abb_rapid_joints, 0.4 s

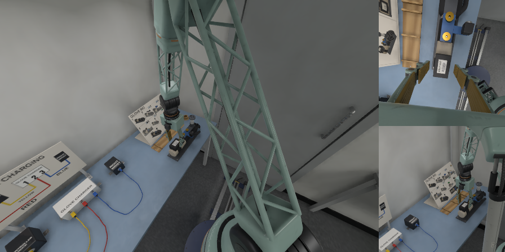R joints -14 39 124 -4 17 -118, 645 142 156, 2 -2 -100, -71 -70 0, 86. Torso joints 223. Base. Head -14 44. Camera 60 190 857, 70 -18 -69, -25 -97 0
MoveAbsJ [-13.6,38.8,123.6,-3.8,16.9,-117.6], vmax, fine, tool0;
g_MoveTo 85.6;
Set_torso [223.3];
Set_base [0.0,0.0,0.0];
Set_head [-14.4,43.8];

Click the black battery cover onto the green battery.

MoveAbsJ [-11.9,32.6,120.8,-2.4,25.9,-120.6], vmax, fine, tool0;
